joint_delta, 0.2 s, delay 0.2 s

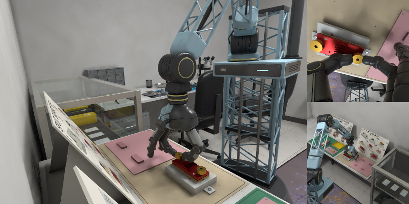R joints -24 54 -20 94 28 37 72, 766 123 42, 1 1 -100, 12 -99 -1, 19, tips 0 -23 157, 30 95 176, 0 19 159, -30 96 176. Torso joints 566. Camera 1173 480 357, -64 -73 -24, -74 67 -6

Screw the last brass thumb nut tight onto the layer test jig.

R433526404499618533853485t500505498i500500500m500491496r500500500
